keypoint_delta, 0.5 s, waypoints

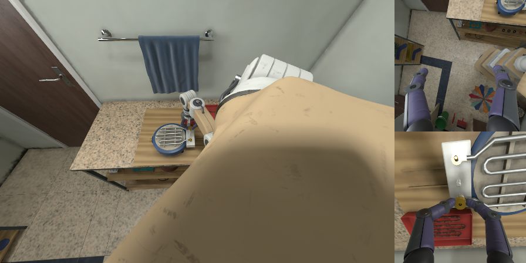R -35 664 484, 0 100 -1, -100 0 6, 17, tips 0 -17 145, 0 17 146. L -360 196 -197, -25 90 35, 94 15 29, 126, tips 0 75 146, 0 -74 147. Base. Head -63 55. Camera 787, 1 82 57, 100 -2 0

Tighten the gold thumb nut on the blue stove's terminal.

R500498503473500484528500519t500530483i500456470 L500500500 B500500500 E501500
